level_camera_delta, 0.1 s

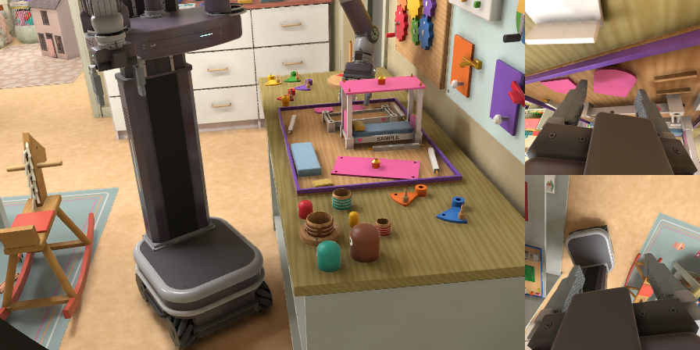R -376 413 1304, 0 100 0, -85 0 -53, 94. L 265 630 1760, -25 87 -44, 87 0 -49, 74. Base. Camera 667, -3 45 89, 100 7 0

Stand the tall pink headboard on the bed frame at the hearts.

R500500500500500500500 L500502500 B500500500
